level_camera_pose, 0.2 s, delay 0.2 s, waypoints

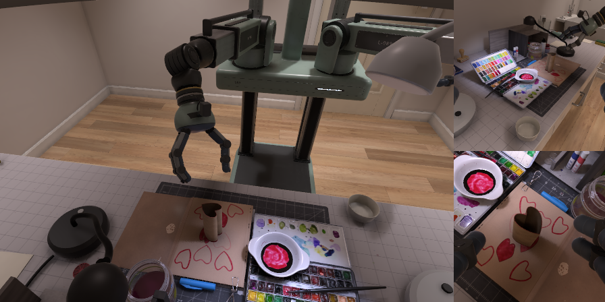R -45 381 390, 21 72 -66, -86 -18 -47, 80, tips 0 -49 145, 12 47 147, -12 47 147. L 519 249 472, -89 15 -44, -45 -4 89, 126, tips 0 75 145, 12 -74 147, -12 -74 147. Camera 561, 0 64 77, 100 0 0
R489595348521572434414482453080t500500500i500500500m500500500 L630562368411515456455496589126t500500500i500500500m500500500

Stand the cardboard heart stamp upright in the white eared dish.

R490600345522568430405500469080
